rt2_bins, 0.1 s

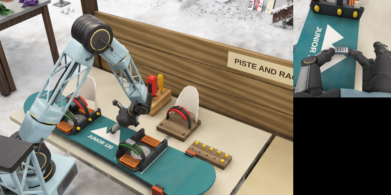R 555 -100 84, 12 63 -76, 98 -18 1, 38, tips 0 -34 176, 30 101 174, 0 27 178, -30 101 173. Base. Camera -652 -810 1239, 75 33 -58, 36 -93 -6

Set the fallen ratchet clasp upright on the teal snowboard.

0 128 128 126 134 127 128 216 128 128 128 128 128 128 128 128 128 128 128 128 128 128 128
